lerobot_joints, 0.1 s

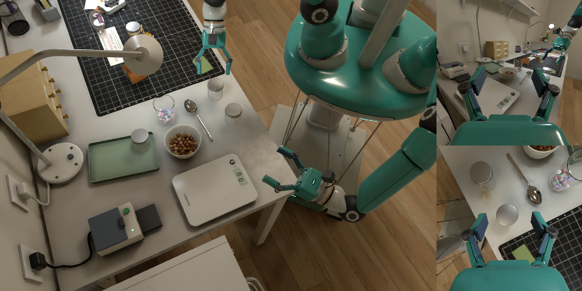R joints 75 10 134 59 34 30, 256 -454 864, 52 19 -83, 34 -94 0, 80. L joints -9 82 67 86 81 35, 538 -182 920, -14 -98 17, -99 14 1, 84. Torso joints 532. Camera 961 -189 1720, -46 -16 -87, -35 94 1
{"right_j1.pos": 75.1, "right_j2.pos": 10.4, "right_j3.pos": 134.4, "right_j4.pos": 58.7, "right_j5.pos": 33.8, "right_j6.pos": 29.6, "right_grip.pos": 84, "left_j1.pos": -9.4, "left_j2.pos": 81.9, "left_j3.pos": 66.5, "left_j4.pos": 86.1, "left_j5.pos": 80.9, "left_j6.pos": 35.2, "left_grip.pos": 88, "t1.pos": 531.6}

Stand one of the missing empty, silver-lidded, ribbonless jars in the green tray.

{"right_j1.pos": 76.4, "right_j2.pos": 10.4, "right_j3.pos": 135.3, "right_j4.pos": 58.9, "right_j5.pos": 34.1, "right_j6.pos": 27.6, "right_grip.pos": 84, "left_j1.pos": -9.4, "left_j2.pos": 81.9, "left_j3.pos": 66.5, "left_j4.pos": 86.1, "left_j5.pos": 80.9, "left_j6.pos": 35.2, "left_grip.pos": 88, "t1.pos": 531.6}
